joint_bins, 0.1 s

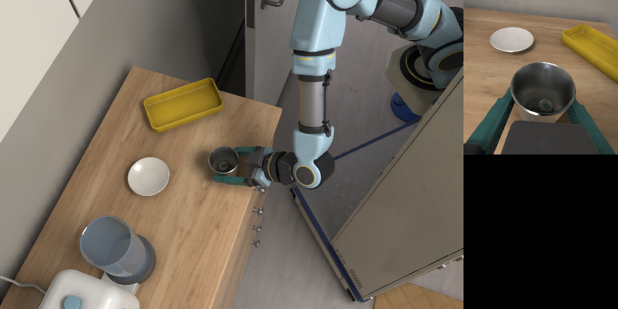R joints 19 49 48 119 69 -79 -37, 737 -130 49, 60 -59 -54, -70 -72 0, 65. Torso joints 725. Camera 866 265 992, -15 -40 -91, -90 43 -3

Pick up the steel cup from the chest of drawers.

128 128 128 128 128 128 129 177 128
